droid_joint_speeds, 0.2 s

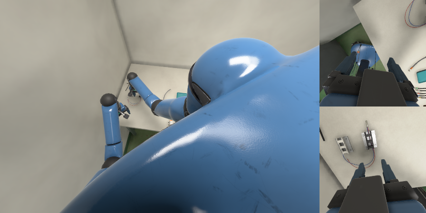R joints 7 27 66 0 -92 46, 591 -277 94, 0 0 -100, -80 -60 0, 50. L joints -36 20 94 0 -115 36, 458 -54 199, 0 0 -100, 0 -100 0, 94. Torso joints 786. Camera 75 -45 892, 33 -32 -89, -70 -71 0

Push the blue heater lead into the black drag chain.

[-0.01, -0.04, 0.21, 0.00, -0.17, 0.01, 0.47, 0.00, 0.00, 0.01, 0.00, 0.00, 0.00, 0.00, 0.000]
